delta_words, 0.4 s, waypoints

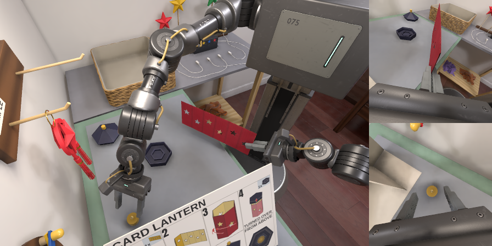R -177 620 194, -16 88 -45, -94 0 35, 62. L 225 580 397, -71 50 50, 57 0 82, 1. Base. Camera 717, -1 76 65, 100 1 0

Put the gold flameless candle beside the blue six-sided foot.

R left 3 down 15 near 9 cw 1 L right 0 close 1 B500500500
